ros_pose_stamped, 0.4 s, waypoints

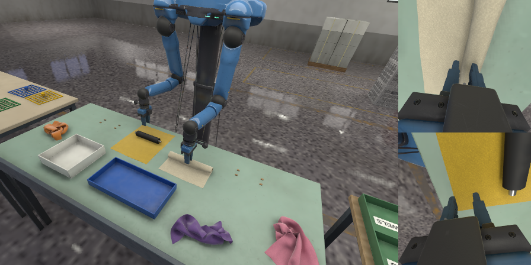R 283 -265 51, 0 0 -100, 100 0 0, 32. L 472 177 54, 0 0 -100, -100 0 0, 22. Base. Camera 1198 520 824, -75 -31 -58, -42 90 8
right_pose: {position: {x: 0.2829, y: -0.2650, z: 0.0509}, orientation: {x: 0.708, y: 0.706, z: 0.002, w: 0.001}}
right_gripper: {position: 0.0319}
left_pose: {position: {x: 0.4717, y: 0.1770, z: 0.0540}, orientation: {x: -0.706, y: 0.708, z: 0.000, w: 0.001}}
left_gripper: {position: 0.0220}
base: {forward: 0.0000, left: 0.0000, turn_left: 0.000}

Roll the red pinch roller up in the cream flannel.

right_pose: {position: {x: 0.2829, y: -0.2649, z: 0.0510}, orientation: {x: 0.708, y: 0.706, z: 0.002, w: 0.001}}
left_pose: {position: {x: 0.4907, y: 0.1767, z: 0.0527}, orientation: {x: -0.706, y: 0.708, z: 0.000, w: 0.001}}
